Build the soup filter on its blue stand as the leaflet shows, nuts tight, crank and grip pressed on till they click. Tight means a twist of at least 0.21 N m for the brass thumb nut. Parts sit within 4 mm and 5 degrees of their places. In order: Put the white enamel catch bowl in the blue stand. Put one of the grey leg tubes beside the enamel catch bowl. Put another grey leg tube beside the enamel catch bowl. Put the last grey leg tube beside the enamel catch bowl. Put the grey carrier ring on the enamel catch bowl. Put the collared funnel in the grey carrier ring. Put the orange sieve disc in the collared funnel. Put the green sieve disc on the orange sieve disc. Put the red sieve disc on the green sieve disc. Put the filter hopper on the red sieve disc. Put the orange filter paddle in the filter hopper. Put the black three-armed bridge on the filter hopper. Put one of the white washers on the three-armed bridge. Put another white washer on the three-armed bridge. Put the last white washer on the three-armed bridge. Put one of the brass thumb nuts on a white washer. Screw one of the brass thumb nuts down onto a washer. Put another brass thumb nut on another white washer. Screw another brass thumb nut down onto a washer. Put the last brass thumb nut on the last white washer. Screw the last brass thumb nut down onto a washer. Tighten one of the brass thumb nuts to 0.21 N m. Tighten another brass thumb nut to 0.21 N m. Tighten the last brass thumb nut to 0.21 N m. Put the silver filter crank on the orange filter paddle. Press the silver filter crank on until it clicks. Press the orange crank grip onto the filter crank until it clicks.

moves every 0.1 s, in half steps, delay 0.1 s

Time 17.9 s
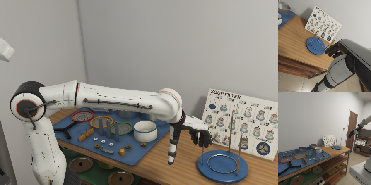C525 R538678495501600500571499570136t521485675i530648677m506649678r482650673l460647646e416603458

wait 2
Ri501500500m501500500r500485502l500497502
Ri503500500m502500500r501441491l502469509
Rm503500500r502417458l509424494
Ri502501500r503433425l510416454
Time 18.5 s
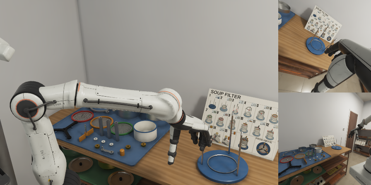C525 R538678495501600500571499570136t521485675i533648677m508649678r483585659l464605654e415603458

Rr502472437l506449436
Rr501495469l501488453
R500500500r501500493l500501483
Ri501499500r501500497l501501493
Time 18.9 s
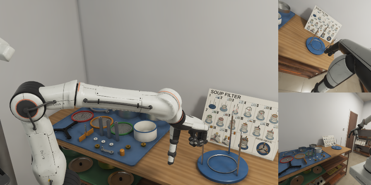C525 R538678495501600500571499570136t521484675i533648677m509649678r486557596l469554589e415603458

R495504511t500506502i501494501m500494500l501501495
R488510528501500498500t500511501i500490500m500488500
R479518550503502497500t500511501i500494499m500488500
R473524569504502495500t500511500i500496498m500488500
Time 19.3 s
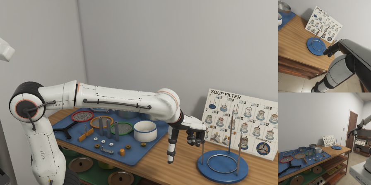C525 R536681501501600501572498569120t522495677i533635679m509638678r486557594l470555585e414603457

R468528580504502495500t500511500i500493499m500488500
R466528581504502495500t500512500i500489500m500488500
R466528581504502495500t500511500i500489500m500488500
R468528582505502493500t500511500i500488500m500488500
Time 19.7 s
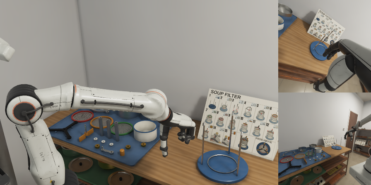C525 R529687519504600503573495568093t522509677i533624678m509623678r486557594l470555585e412603453

R468530582507502494500t500510500i500489500m500488500
R468530582507502494500t500509500i500489500m500488500
R468528580507502494500t500509500i500488500m500488500
R468528582506500496500t500509500i500488500m500488500
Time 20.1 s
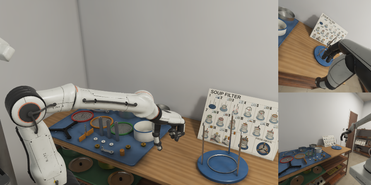C525 R523694537508600506574490567065t522521677i533609678m509606678r486557594l470555585e415603451

R467528584506500496500t500510500i500488500m500488500
R468528582507502494500t500510500i500487500m500488500
R469528578507502494500t500510500i500487500m500494500
R471528574506502496500t500511500i500494500m500495500
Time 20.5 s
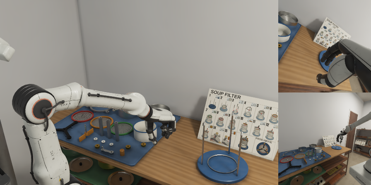C525 R516700554512599508574486565037t522534677i533592678m509592678r486557594l470555585e422602454

R471526573506502496500t500511500i500496500m500496500
R471524573506500496500t500507498i500495498m500494498r499500499l500500499
R472524571506500496500t500501500i500498500m500498500r499500500l501500500
R471526574506502496500t500503499i500498499m500499499
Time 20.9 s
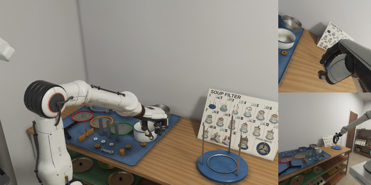C525 R510706571514598511575482564022t522544676i533587677m509587677r486557593l470556584e428602462

R469528578506502496500t501514497i499494499m500495498r500501497l500500498
R468528580507502494500t500499500i500501500m500501500r500501500l500500501
R470528581507502494500t500504499i500498500m500498500r500500499l500500499
R470526581506502496500t499494502i501504501m500504502r500500502l501500501
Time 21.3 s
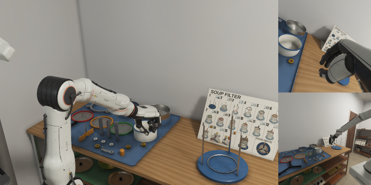C525 R504713589518597513575478562017t522548675i533585677m509586677r486557593l470555584e433604475

R468526580506502496500
R468526580507502494500r500500501
R468528580
R470528581506502496500t500499500
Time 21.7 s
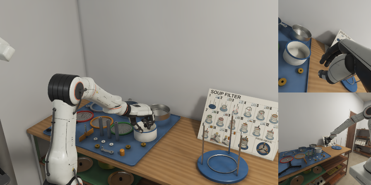C525 R497719607521597515575474560021t521545677i534587678m509588678r486557594l470555585e436608490

R471526579507502494500
R469526578
R471522574503500497500
R476520566
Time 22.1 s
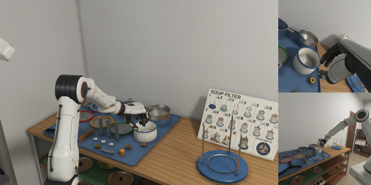C525 R490726625524596517575471559022t521545676i534588678m509588678r486557594l470555585e436616505

R482516553
R486510538504500500500
R489506526
R495500513503500499500
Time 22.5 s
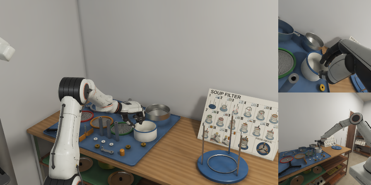C525 R487729634524595518575470558022t521545676i534588678m509588678r486557594l470555585e435621513

hold
hold
hold
hold
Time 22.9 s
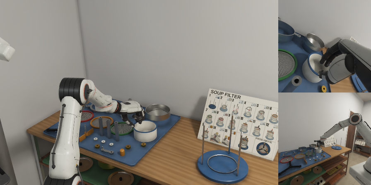C525 R487729635524595519575469558022t521545676i534588678m509588678r486557594l470555585e435621513

hold
R500496496
R500494494
hold
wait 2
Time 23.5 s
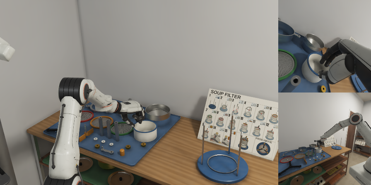C525 R487728635524595519575469558022t521545676i534588678m509588678r486557594l470555585e435621513

R501508498
R502520496
R502530496
R500532496
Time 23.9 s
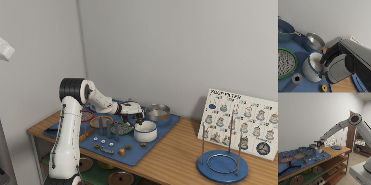C525 R487732634524595519575470558022t521545676i534588678m509588678r486557594l470555585e435622514

R500536496
R500536496
R502530496
R499524497
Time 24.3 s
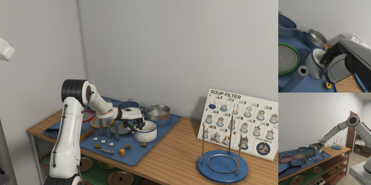C525 R487741634524595518575470558022t521545676i534588678m509588678r486557594l470555585e436625518

R499514497
R499508497
R501504498
R501500498
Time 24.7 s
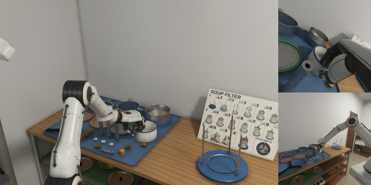C525 R487743634524595519575469558022t521545676i534588678m509588678r486557594l470555585e436626519

hold
hold
Rt500505500i500496500m500495500
hold
Ri500495500m500495500
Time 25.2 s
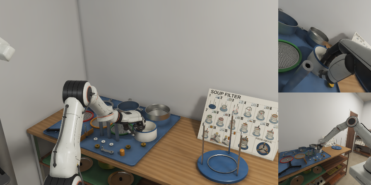C525 R487744634524595519575469558015t521549676i534585678m509584678r486557594l470555585e436627519

Rt500504500i500495500m500495500
Rt500504500i500495500m500495500
Rt500504500i500495500m500495500
Rt500499500i500495500m500495500
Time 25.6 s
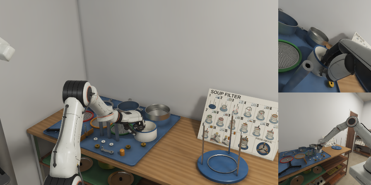C525 R487744634524595519575469558006t521552677i534579678m509579678r486557594l470555585e436627519

Ri500495500m500495500
Rt500505499i499499499m500499499
Rt502518495i498494497m500494496r500500497l500500497
Rt503531488i497488494m499488492r500500496l501500496
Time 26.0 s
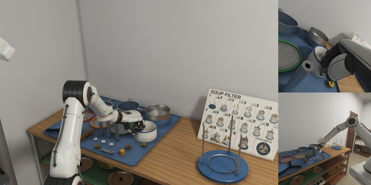C525 R487744634524595519575469558000t521554676i533576678m509576678r486557593l470556584e436627519

Rt504533485i496485493m499484491r500500496
Rt504532486i496485493r500500496l501501496
Ri496484493m498484491r500500496
Rr500501496l501501497
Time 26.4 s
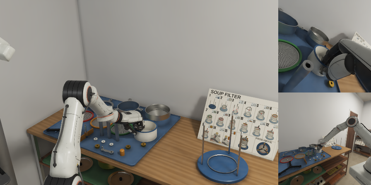C525 R487744634524595518575470558000t522556676i532575677m510575677r486557587l470556579e436627519

Rr500501496l500501497
hold
R501492498r500501496l500501497
R502488496
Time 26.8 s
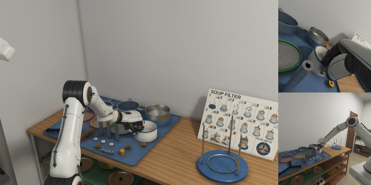C525 R487743634524595518575470558000t521556676i532575677m509576677r486558583l470558575e436626519

R504480495t503531486r499501497l500501497
R507472494
R522456490501498498500r499502499l500501499
R545440480501496498500
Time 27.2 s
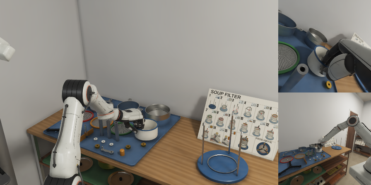C525 R489738633524595519575469559000t521557675i532575677m509576677r486559580l469559572e437624516

R569426470500496500500
R580416464500494500500
R585412462502494501500
R588410461502494501500
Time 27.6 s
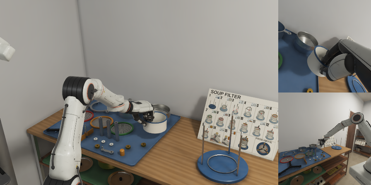C525 R506721627523595520572469562000t521557675i532575677m508576677r485560580l469559572e442616505

R590408462500494500500
R588410461500494500500t502531487m499483491r500501499
R584418461501494498500
R575424460501496498500
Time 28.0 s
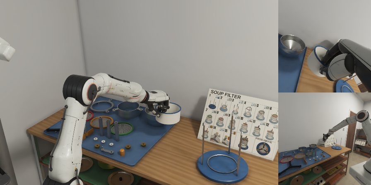C525 R525703619522595521569469565000t521557675i532575677m510576677r486561580l469559572e446612495

R564434462501496498500
R562440457501494498500
R563444448501494498500
R564446442501496498500
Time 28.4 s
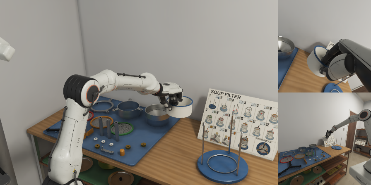C525 R539690610522595522566469568000t521557676i532575677m510576677r486561580l469559572e448610489

R561450437500494500500i498485494
R562452431500494500500
R562454420503494499500
R561458413503494499500
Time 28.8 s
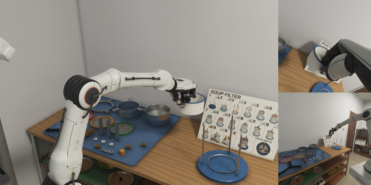C525 R553680595521595523564469571000t521557676i533575677m510576678r486561580l469559572e449608482

R564460405500492500500
R566460400500492500500
R566462400500492500500
R563470407500492500500
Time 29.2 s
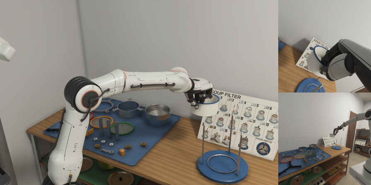C525 R567671574520595525559468574000t522557676i533575677m510576678r486561580l469559572e452607475

R565484419500494500500
R561500432
R556512445
R545514460
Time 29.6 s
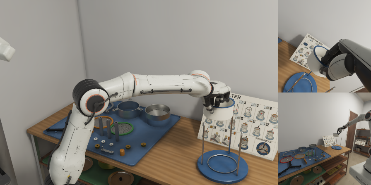C525 R581671559518595525557469576000t522557676i533575677m510576678r486561580l469559572e459610473

R535510469501498498500
R522506479
R513502486
R502500494
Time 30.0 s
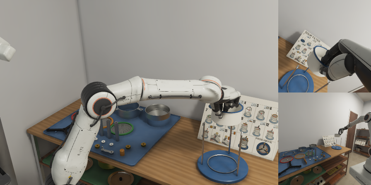C525 R587673554518595526556469577000t521557676i533575677m510576678r486561580l469559572e463611473

R499498497
hold
hold
hold
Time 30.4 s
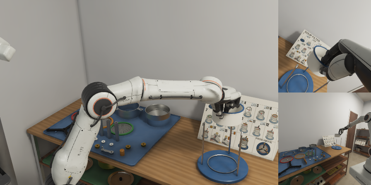C525 R587673554519595525556469576000t521557676i533575677m510576678r486561580l469559572e464612473

Ri498486494m497482490
R496498500
R496498500500500500500
Ri497487495m501483491
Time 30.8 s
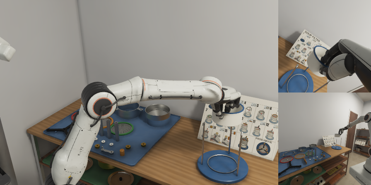C525 R587674554518595525556469576000t521556676i534575677m506576678r486561580l469559572e464612473

hold
hold
R496516498503500499500t500531486m497481489
R497540497505500498500
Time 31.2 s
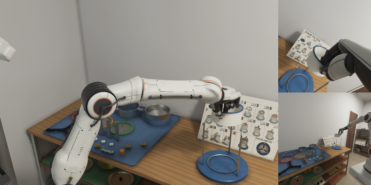C525 R587675554518595525556469576000t522557676i535575678m513576678r486561580l469559572e464612473

R498564495505500498500
R498580495506500496500
R497592497505500498500
R497598497505500498500t501531487m494480489
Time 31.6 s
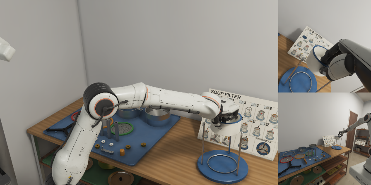C525 R587692553520594528556465575000t522557676i535575678m513576678r486561580l469559572e466613473

R496600498
R496600498
R498596499t503531487m498482490
R498596499
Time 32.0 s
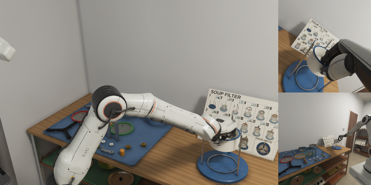C525 R587712553520593529556464575000t520556676i535575678m508576678r486561580l469559572e471616475

R498584499
R498570499
R498554499
R498542499
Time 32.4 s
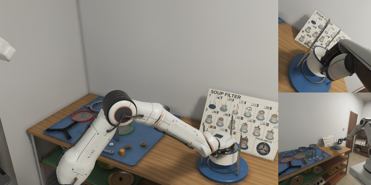C525 R587730553520593529556465575000t520556676i535576678m508576678r486561580l469559572e479622478

R498528499
R498516499
R498506499
hold
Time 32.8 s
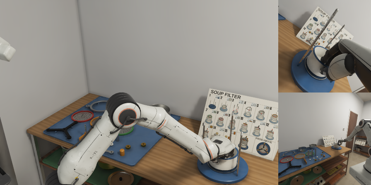C525 R587737553520593529556464575000t520556676i535575678m508576678r486561580l469559572e482625479

hold
Rt505531486
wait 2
R497496497503500499500
R496498494504500500500
